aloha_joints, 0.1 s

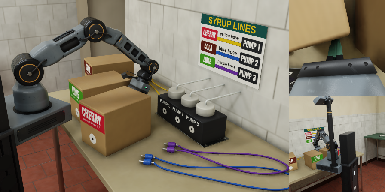R joints 27 58 75 -5 80 -7, 461 -225 120, -52 16 -84, 30 95 0, 0. Torso joints 579. Base. Camera -659 -1114 751, 74 54 -39, 59 -81 0
[0.475, 1.004, 1.305, -0.092, 1.395, -0.128, 0.00, 0.579, 0.000, 0.000, 0.000]

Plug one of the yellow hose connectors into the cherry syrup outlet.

[0.482, 0.990, 1.358, -0.098, 1.390, -0.125, 0.00, 0.579, 0.000, 0.000, 0.000]
